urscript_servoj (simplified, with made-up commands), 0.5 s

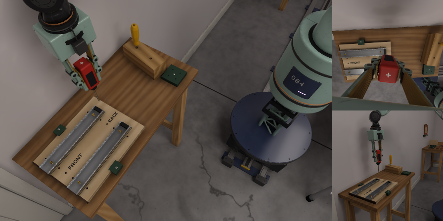R joints 33 46 79 -1 57 57, 783 -490 221, -3 1 -100, -100 -1 3, 41. Torso joints 147. Base. Camera 973 46 907, -35 -35 -87, -70 71 0
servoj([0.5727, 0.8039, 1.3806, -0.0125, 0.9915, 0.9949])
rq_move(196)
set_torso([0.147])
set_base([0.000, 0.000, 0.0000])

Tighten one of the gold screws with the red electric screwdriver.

servoj([0.5522, 0.8638, 1.3266, -0.0011, 0.9589, 1.0085])
rq_move(210)
set_base([0.000, 0.000, -0.0002])
